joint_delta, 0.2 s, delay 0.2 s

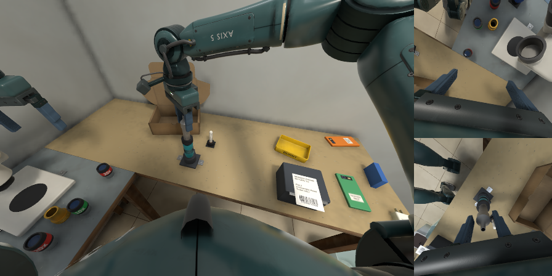R joints 118 2 -112 79 -57 77 -54, 450 49 202, -1 1 -100, 84 54 0, 42. L joints -21 116 24 98 114 -88 18, 408 431 243, 0 0 -100, 0 100 0, 110. Torso joints 311. Base. Head -3 46. Camera 110 -4 480, 70 -3 -72, -5 -100 0

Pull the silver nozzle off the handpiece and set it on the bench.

R500500500501500500500460 B500500500
